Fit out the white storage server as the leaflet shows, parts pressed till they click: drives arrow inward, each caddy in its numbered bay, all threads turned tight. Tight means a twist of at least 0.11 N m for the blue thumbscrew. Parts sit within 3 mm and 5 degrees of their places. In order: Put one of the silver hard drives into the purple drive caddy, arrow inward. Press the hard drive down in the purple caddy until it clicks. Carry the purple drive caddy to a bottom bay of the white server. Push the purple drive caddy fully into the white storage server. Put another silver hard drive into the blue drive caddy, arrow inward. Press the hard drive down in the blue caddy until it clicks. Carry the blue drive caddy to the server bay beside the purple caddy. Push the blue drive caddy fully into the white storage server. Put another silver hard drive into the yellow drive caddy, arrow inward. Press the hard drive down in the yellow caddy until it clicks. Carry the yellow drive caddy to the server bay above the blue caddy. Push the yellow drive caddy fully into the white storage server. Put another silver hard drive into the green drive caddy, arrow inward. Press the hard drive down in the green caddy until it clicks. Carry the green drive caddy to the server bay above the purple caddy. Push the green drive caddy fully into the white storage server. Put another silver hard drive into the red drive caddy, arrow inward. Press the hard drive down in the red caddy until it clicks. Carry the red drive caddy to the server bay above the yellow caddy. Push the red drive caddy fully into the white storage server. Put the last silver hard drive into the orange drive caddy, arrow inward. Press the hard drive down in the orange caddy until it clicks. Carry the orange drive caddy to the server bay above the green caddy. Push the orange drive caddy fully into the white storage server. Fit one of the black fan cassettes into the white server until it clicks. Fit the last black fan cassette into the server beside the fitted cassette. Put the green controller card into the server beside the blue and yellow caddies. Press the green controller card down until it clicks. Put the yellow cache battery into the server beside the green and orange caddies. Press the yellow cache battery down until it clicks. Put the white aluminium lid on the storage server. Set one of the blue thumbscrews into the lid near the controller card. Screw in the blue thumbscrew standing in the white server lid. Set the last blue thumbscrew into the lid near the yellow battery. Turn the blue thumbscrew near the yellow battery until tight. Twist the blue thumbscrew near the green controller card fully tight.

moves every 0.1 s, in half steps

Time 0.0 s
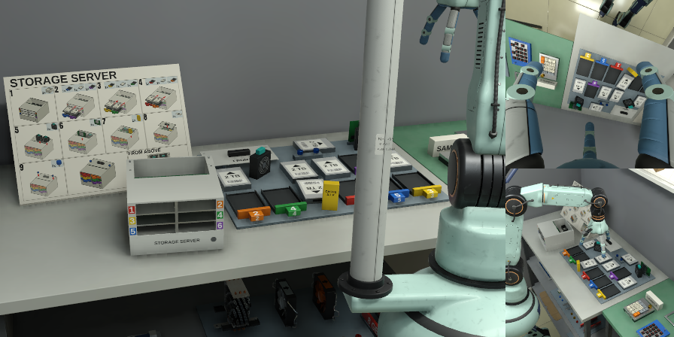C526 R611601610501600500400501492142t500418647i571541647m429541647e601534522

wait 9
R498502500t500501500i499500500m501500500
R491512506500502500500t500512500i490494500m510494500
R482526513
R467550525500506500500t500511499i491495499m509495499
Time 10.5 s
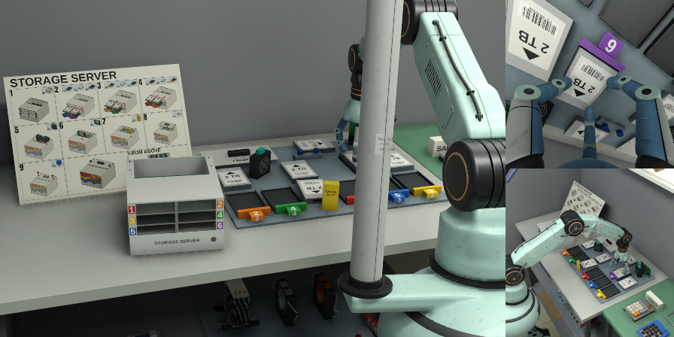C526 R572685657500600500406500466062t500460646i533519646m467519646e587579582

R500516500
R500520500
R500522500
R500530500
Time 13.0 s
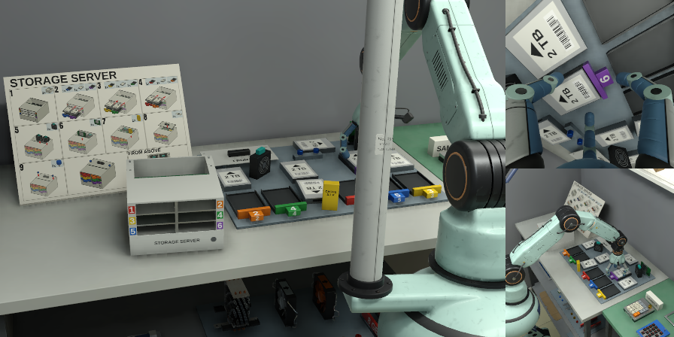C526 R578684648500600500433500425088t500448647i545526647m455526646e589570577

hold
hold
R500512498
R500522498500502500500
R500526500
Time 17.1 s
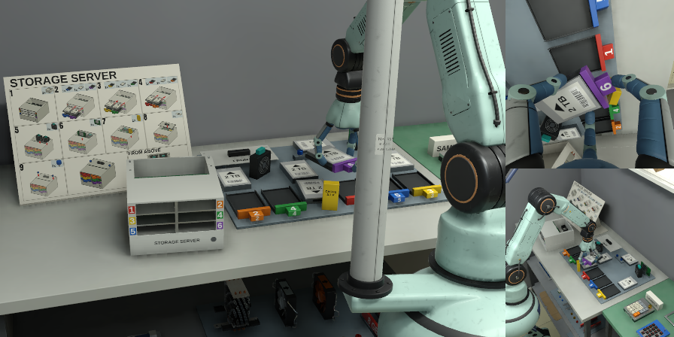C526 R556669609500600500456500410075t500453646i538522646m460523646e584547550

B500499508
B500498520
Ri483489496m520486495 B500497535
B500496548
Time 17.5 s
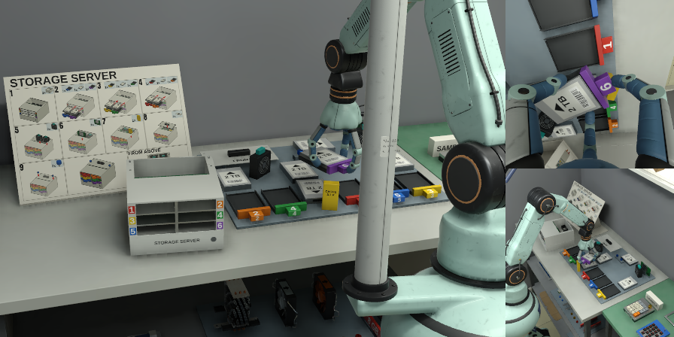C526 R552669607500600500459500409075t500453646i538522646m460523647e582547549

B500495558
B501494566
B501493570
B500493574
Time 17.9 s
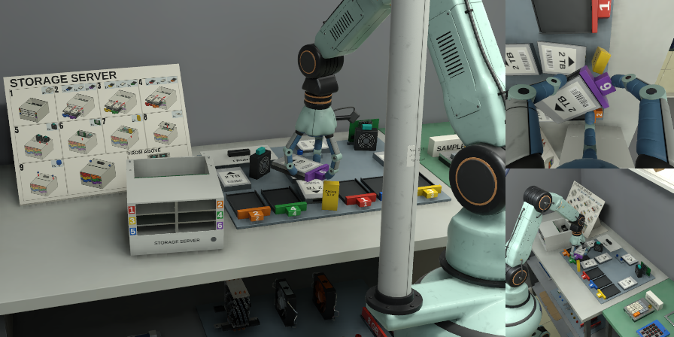C526 R535669596500600500479500402075t500453646i538522646m460523647e577547546

B500494573
B501494567
B501494559
B500495550
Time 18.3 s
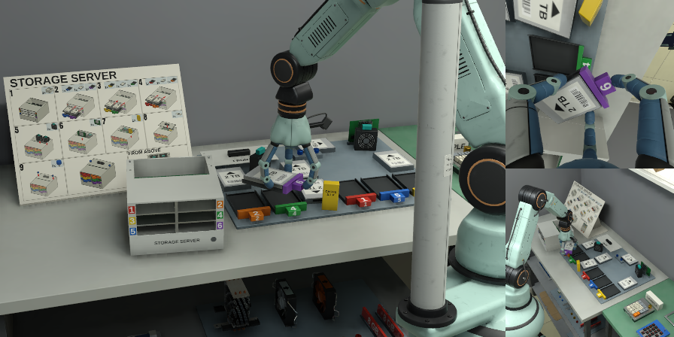C526 R523669582500600500498500400075t500453646i538522646m460523647e572547541

B500497538
B500498524
B500499510
hold
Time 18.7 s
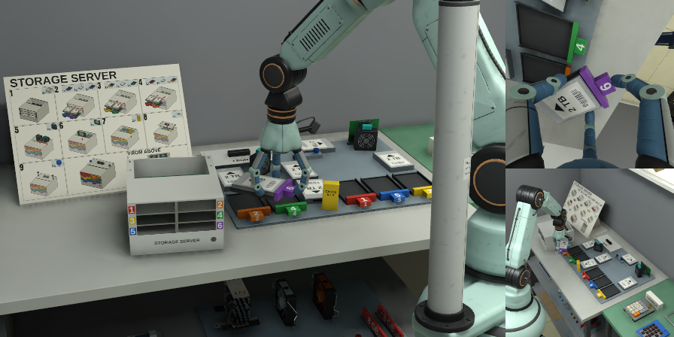C526 R517669574500600500508500400075t500453646i538522646m460523647e570547538

hold
R500498500
hold
Rm519485495
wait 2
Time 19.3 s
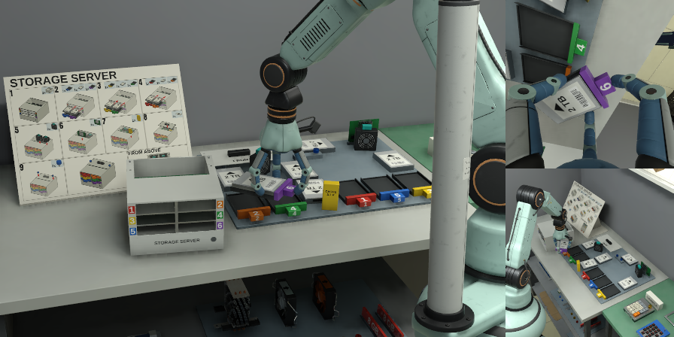C526 R517669575500600500508500400075t500453646i538522646m460523647e570547538

R501494485500504500500
R502488467500510500500
R502480440500520502500
R501472413502528501500
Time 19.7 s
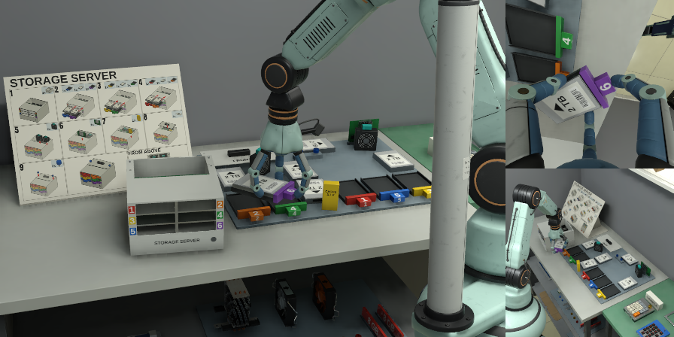C526 R517666565500600500496500400075t500453646i538521646m460522647e573544534

R498466400502534500500
R491464397500536500500
R479468396500538500500
R467478397500540500500
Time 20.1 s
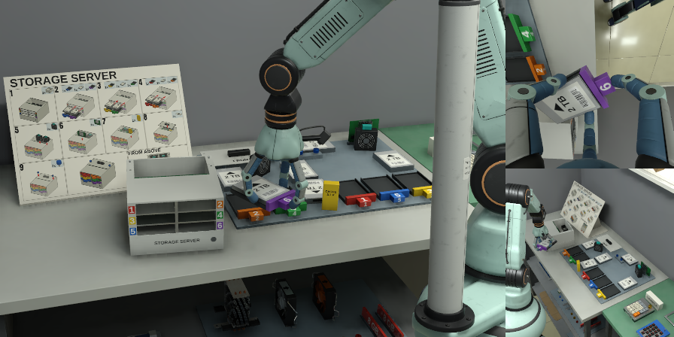C526 R514659543500600502469502405075t500453646i538521646m460522647e578539524

R453508409499540502500
R441538418499538502500
R431554428500536500500
R420556435500536500500
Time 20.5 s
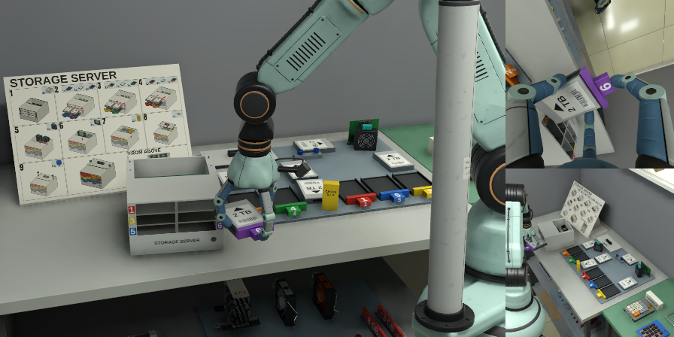C526 R500667525500600502443502418075t500453646i538522646m460522647e567543520

R416554444500536502500
R414550453501534504500
R423542469501528504500
R436532489500522502500
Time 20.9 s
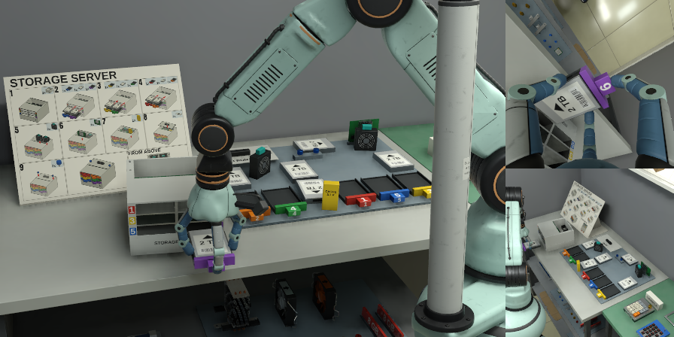C526 R485677517500600503427502432075t500453646i538522646m460522647e549554516

R462516511
R483504525499504502500
R496498519
R500498508
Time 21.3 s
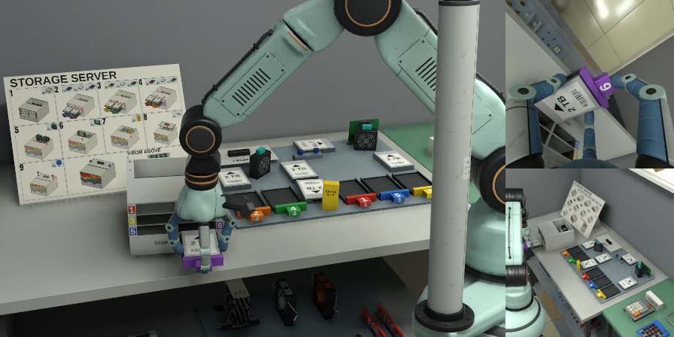C526 R479679520499600502423501436075t500453646i538521646m460522647e545558518

hold
hold
R500500500502500500500
hold
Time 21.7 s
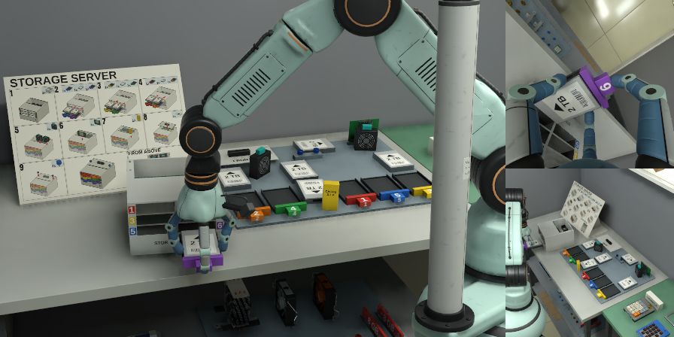C526 R479679520499600503423501436075t500453646i538521646m460522647e545558518

R500498500
Rt499517497i484489496m520486494
R500498502
R500496510502498501500
R500494518502496501500
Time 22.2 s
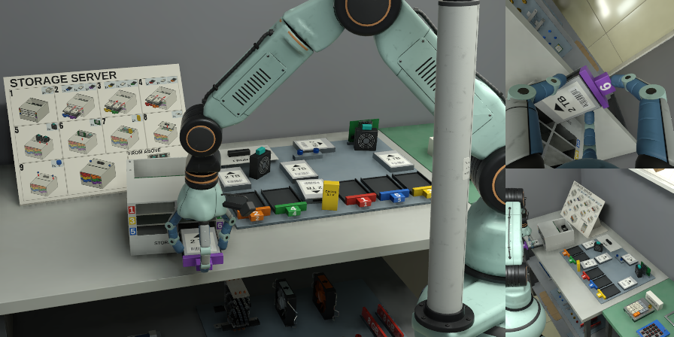C526 R479679521499600504424501435075t500453646i538521646m460522646e546558518

R499496523
R497498523
R496498526
R495498528
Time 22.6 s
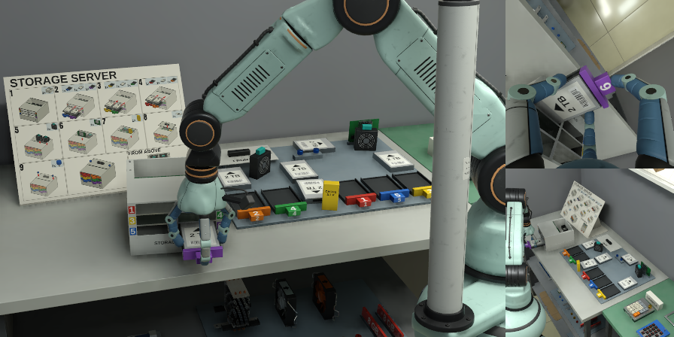C526 R479678526499600504424501435075t500453646i538521646m460522646e546558520

R492498535
R493498537t499517497i485490497m520486494
R494500534
R494500526
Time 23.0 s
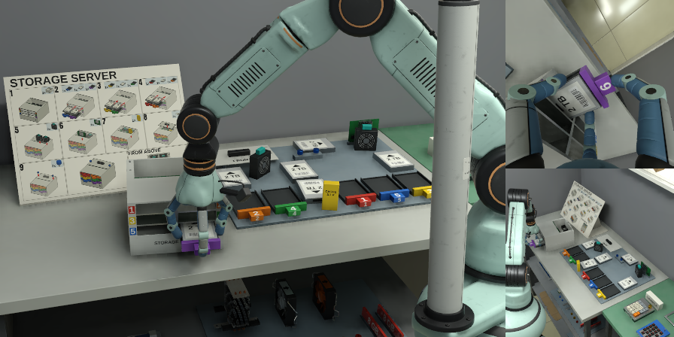C526 R477679534499600503424501435075t500453646i538521646m460523646e545560524

R497498515502500501500
hold
hold
hold
R498500500500500500500t500509499i492495499m510492498
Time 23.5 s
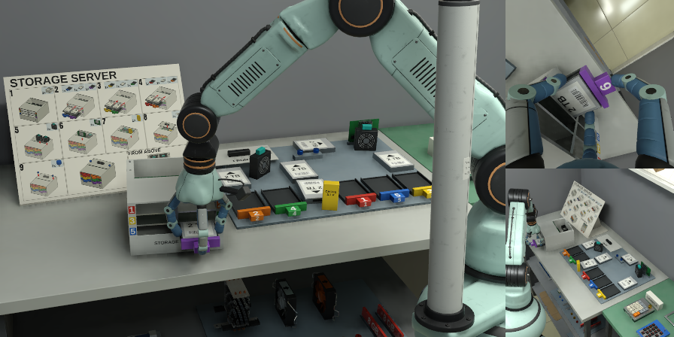C526 R477678536498600504424502435075t500453646i538521646m461523646e545560524

Rt500501500i499500500m500500501
Rt500498500i502501500m498501500
Rt500496500i504502500m497502500
Rt500491500i510506500m492505500
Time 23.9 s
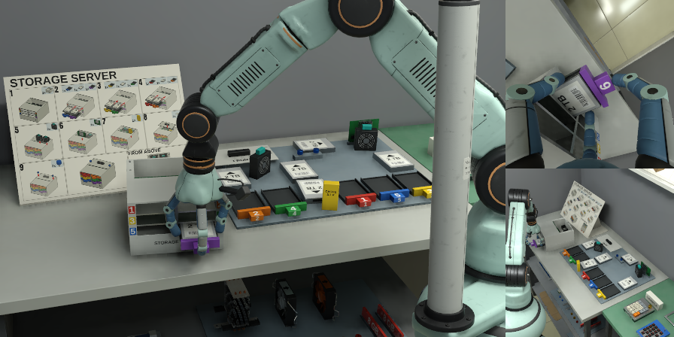C526 R477678536498600504424501435082t500449647i541523646m458524647e545560524

Rt500491500
Rt500496500i506504500m495503500
hold
R502500493t500502500
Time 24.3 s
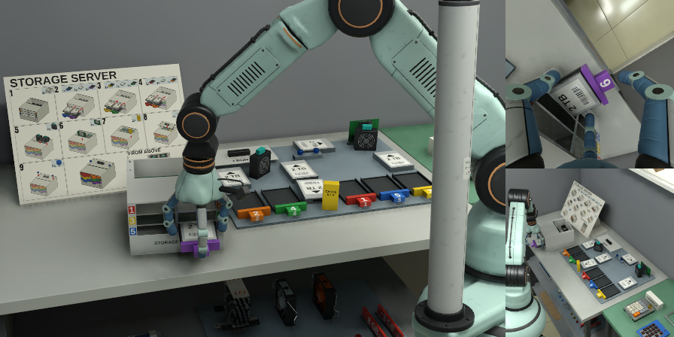C526 R477678536498600504424502435096t500443647i548528647m452528647e545560524

R504502481
R507504463
R512504441
R513506429
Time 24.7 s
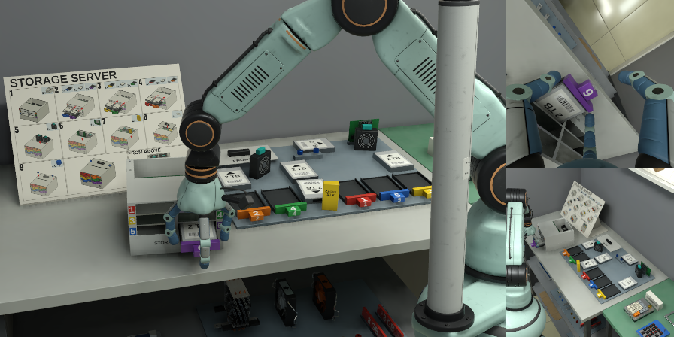C526 R479679526498600504424502435096t500444647i548528647m452528647e545559521

R514510424
R503510437500496500500
R485508456498490500500
R465506474498486499500
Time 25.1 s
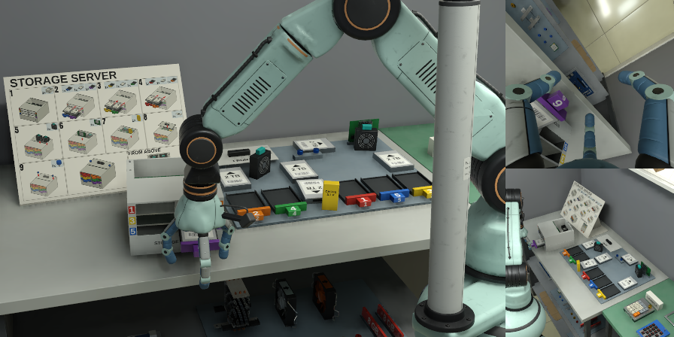C526 R479681514498600504426501432096t500444647i548528647m452528647e544559515

R449504484500480498500
R453502495500482500500
R476496510
R491492523
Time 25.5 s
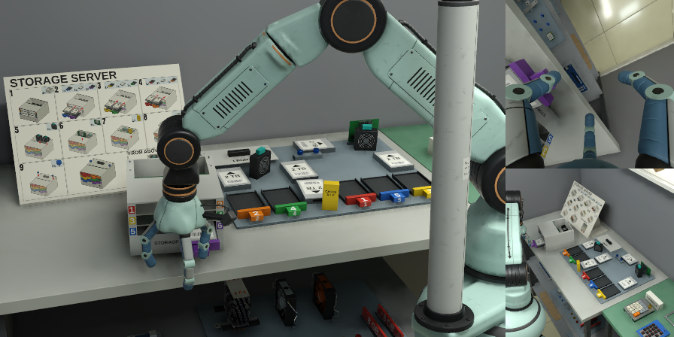C526 R470681514498600504434502425095t500444647i548528647m452528647e540564514

R496494526
R494496532
R492496543t500499500
R491498549
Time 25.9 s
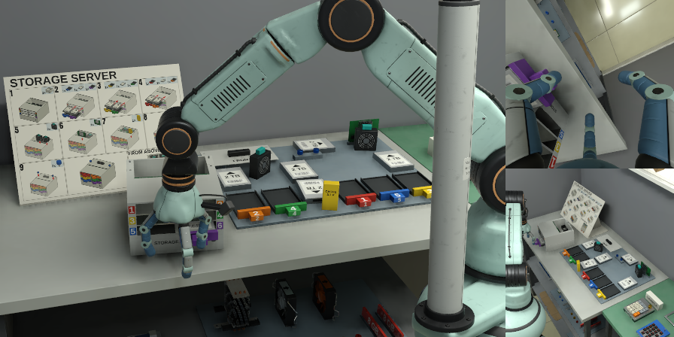C526 R468680522498600504434501425095t500445647i548528647m452528647e540564517

R492498545
R494498532
R495500522
R496500515t500499500
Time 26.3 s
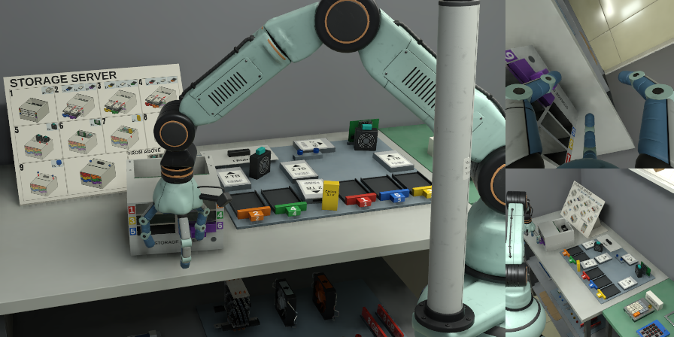C526 R467680529498600504434502425095t500445647i548528647m452528647e539566521

Rt500498500
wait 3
Rt500498499
hold
hold
R504498485t500501500i497498500m502499500
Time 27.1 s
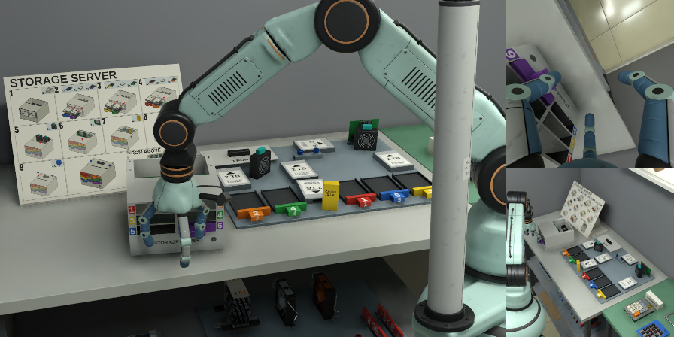C526 R467680529498600504434502425096t500444646i548528647m452528647e539566521

R512492472500500500500t500507501i490494500m509495500
R523468492500506500500t500514500i482490498m517490498
R537444526498512500500t500518498i479488496m522488496
R545422551498516500500t500496500i506504500m495503500
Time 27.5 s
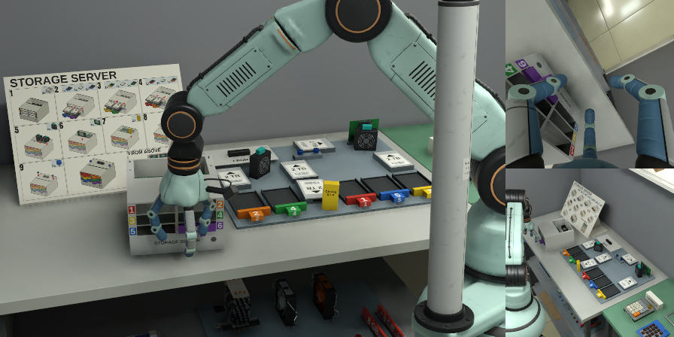C526 R472673528498600503431501428064t500457646i533519645m466519645e545560521

R553416563498518500500
R559430574500522498500t500489501
R564452585500524498500
R568478594500526498500
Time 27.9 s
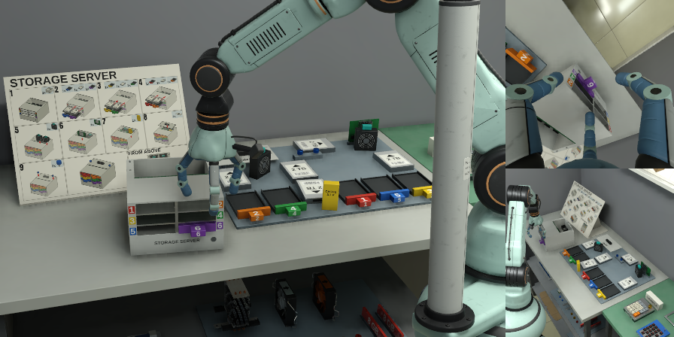C526 R484658544498600503420500440088t500447647i545526646m455526647e558550526

R570494600498528499500
R566504601500528500500
R566512603500528500500
R562522600500528498500
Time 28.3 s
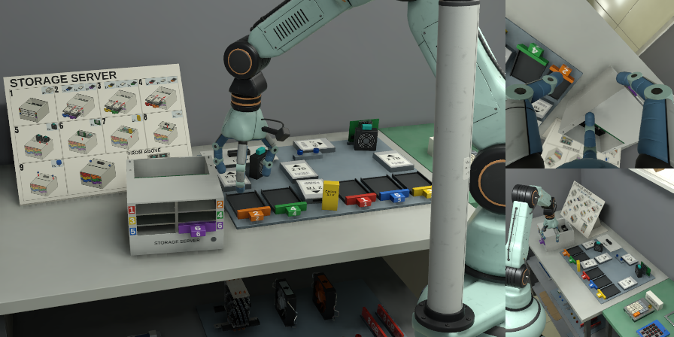C526 R499659566498600502409499458089t500447647i545526646m455526647e566547534

R558530603500528498500
R554534604500526500500
R554534604500526500500
R553534607502528500500
